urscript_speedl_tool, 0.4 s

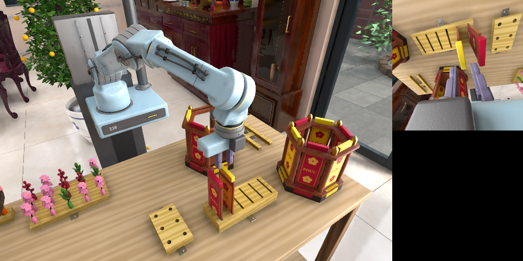R 64 409 459, 0 100 0, -86 0 -50, 23. Camera 615, -2 57 82, 100 4 0

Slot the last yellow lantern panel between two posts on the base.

speedl(in_tool([-0.003, 0.005, 0.055, 0.03, 0.00, 0.02]), a=5)
rq_move(192)
